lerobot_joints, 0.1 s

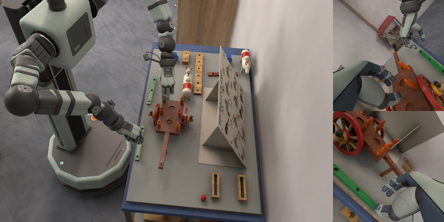R joints 123 53 35 124 30 27 -49, 472 -227 94, 3 0 -100, 97 25 2, 27, tips 12 19 105, 20 59 106, 5 59 106, -9 33 55. L joints 131 4 22 101 -18 -3 -48, 519 -31 179, 7 -16 -98, -48 86 -17, 22, tips 12 -22 104, 20 -57 106, 5 -57 105, -8 -34 56. Torso joints 737. Base. Camera 859 -834 1171, -24 58 -78, 92 40 2
{"right_j1.pos": 123.3, "right_j2.pos": 53.3, "right_j3.pos": 34.9, "right_j4.pos": 124.4, "right_j5.pos": 29.6, "right_j6.pos": 26.6, "right_j7.pos": -48.7, "right_grip.pos": 34, "right_thumb_x.pos": 12.4, "right_thumb_y.pos": 19.4, "right_thumb_z.pos": 104.7, "right_index_x.pos": 20.3, "right_index_y.pos": 58.8, "right_index_z.pos": 105.7, "right_middle_x.pos": 4.9, "right_middle_y.pos": 59.2, "right_middle_z.pos": 105.8, "right_ring_x.pos": -8.5, "right_ring_y.pos": 33.5, "right_ring_z.pos": 55.4, "left_j1.pos": 131.2, "left_j2.pos": 3.8, "left_j3.pos": 22.4, "left_j4.pos": 100.8, "left_j5.pos": -17.9, "left_j6.pos": -3.2, "left_j7.pos": -47.7, "left_grip.pos": 28, "left_thumb_x.pos": 12.4, "left_thumb_y.pos": -21.7, "left_thumb_z.pos": 104.3, "left_index_x.pos": 20.0, "left_index_y.pos": -56.7, "left_index_z.pos": 105.7, "left_middle_x.pos": 5.3, "left_middle_y.pos": -56.8, "left_middle_z.pos": 105.3, "left_ring_x.pos": -8.2, "left_ring_y.pos": -34.0, "left_ring_z.pos": 55.6, "t1.pos": 737.1, "forward.pos": 0.0, "left.pos": 0.0, "turn_left.pos": 0.0}

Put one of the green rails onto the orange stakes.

{"right_j1.pos": 115.9, "right_j2.pos": 46.2, "right_j3.pos": 36.6, "right_j4.pos": 121.7, "right_j5.pos": 25.4, "right_j6.pos": 28.7, "right_j7.pos": -48.0, "right_grip.pos": 34, "right_thumb_x.pos": 12.6, "right_thumb_y.pos": 19.2, "right_thumb_z.pos": 104.7, "right_index_x.pos": 20.4, "right_index_y.pos": 58.8, "right_index_z.pos": 105.6, "right_middle_x.pos": 4.9, "right_middle_y.pos": 59.2, "right_middle_z.pos": 105.7, "right_ring_x.pos": -8.6, "right_ring_y.pos": 33.5, "right_ring_z.pos": 55.5, "left_j1.pos": 136.7, "left_j2.pos": 9.5, "left_j3.pos": 18.6, "left_j4.pos": 110.2, "left_j5.pos": -14.8, "left_j6.pos": 1.8, "left_j7.pos": -46.0, "left_grip.pos": 28, "left_thumb_x.pos": 12.4, "left_thumb_y.pos": -21.0, "left_thumb_z.pos": 104.4, "left_index_x.pos": 20.0, "left_index_y.pos": -57.2, "left_index_z.pos": 105.7, "left_middle_x.pos": 5.4, "left_middle_y.pos": -56.6, "left_middle_z.pos": 105.4, "left_ring_x.pos": -8.2, "left_ring_y.pos": -34.0, "left_ring_z.pos": 55.7, "t1.pos": 736.8, "forward.pos": 0.0, "left.pos": -0.1, "turn_left.pos": 0.0}
